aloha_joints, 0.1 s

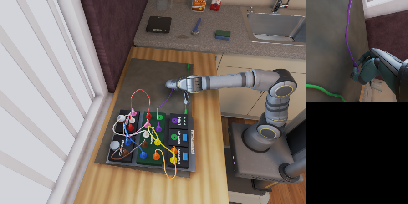R joints 27 13 29 92 -55 55 26, 533 -133 930, -14 -55 -82, 97 -25 0, 1, tips 15 28 90, 15 49 92, 5 36 55. Torso joints 358. Base. Camera 549 506 1623, 9 -61 -79, -99 -14 -1
[0.466, 0.221, 0.499, 1.601, -0.952, 0.957, 0.454, 0.02, 0.015, 0.028, 0.090, 0.015, 0.049, 0.092, 0.005, 0.036, 0.055, 0.358, 0.000, 0.000, 0.000]

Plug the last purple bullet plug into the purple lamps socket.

[0.466, 0.217, 0.501, 1.587, -0.941, 0.970, 0.438, 0.00, 0.015, 0.034, 0.087, 0.016, 0.043, 0.089, 0.005, 0.037, 0.053, 0.358, 0.000, 0.000, 0.000]
